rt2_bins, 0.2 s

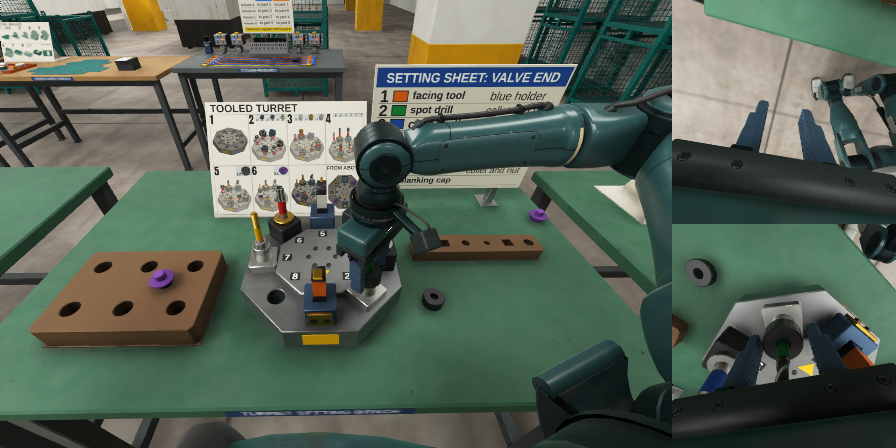R 373 -195 143, 0 0 -100, -49 87 0, 52. L 353 367 215, 0 1 -100, -35 -94 0, 36. Base. Head -22 40. Camera 108 -32 505, 71 -28 -64, -37 -93 0

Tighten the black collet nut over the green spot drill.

0 128 128 128 128 128 160 228 128 128 128 128 128 128 172 128 128 128 128 128
